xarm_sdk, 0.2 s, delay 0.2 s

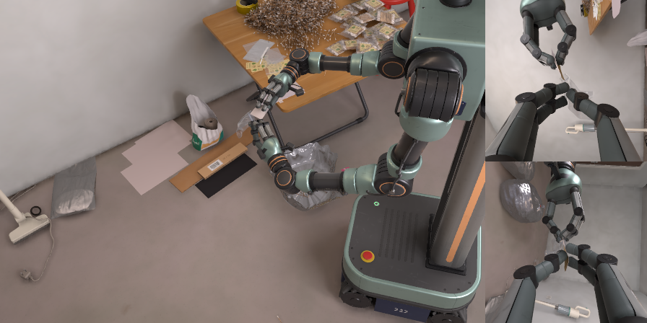R 550 -64 730, 32 94 -11, -10 15 98, 0, tips 0 -7 145, 12 7 146, -12 7 146. L 558 7 715, 66 -73 14, 30 9 -95, 0, tips 0 9 146, 12 -3 144, -12 -3 144. Camera 146 1086 1853, 27 -61 -75, -95 -29 -10
right.set_servo_cartesian([550.2, -63.5, 729.7, 96.4, 7.9, 161.9])
right.set_gripper_position(0)
right.move_thumb(0.0, -7.3, 145.0)
right.move_index(11.5, 7.1, 146.0)
right.move_middle(-11.5, 6.9, 145.8)
left.set_servo_cartesian([558.4, 6.6, 714.7, -81.4, 16.1, -135.5])
left.set_gripper_position(0)
left.move_thumb(0.0, 9.0, 145.7)
left.move_index(11.5, -3.4, 143.5)
left.move_middle(-11.5, -3.5, 143.5)

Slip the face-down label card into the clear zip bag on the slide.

right.set_servo_cartesian([551.8, -63.3, 728.7, 96.0, 9.8, 161.8])
right.move_thumb(0.0, -6.5, 144.7)
right.move_index(11.5, 6.6, 145.8)
right.move_middle(-11.5, 5.7, 145.6)
left.set_servo_cartesian([558.3, 6.7, 714.7, -81.4, 16.1, -135.5])
left.move_thumb(0.0, 7.1, 144.9)
left.move_index(11.5, -2.3, 143.0)
left.move_middle(-11.5, -2.2, 143.0)
